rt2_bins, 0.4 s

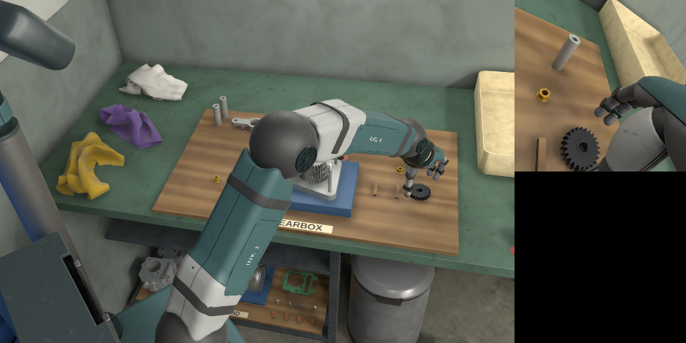R 694 106 50, 0 4 -100, 100 9 0, 72, tips 15 3 125, 24 91 125, 6 91 125. Base. Camera -69 -478 930, 37 64 -67, 83 -55 -7

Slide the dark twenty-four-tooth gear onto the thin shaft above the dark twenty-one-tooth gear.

0 129 129 113 128 128 128 88 128 131 128 128 124 128 128 124 128 128 128 128
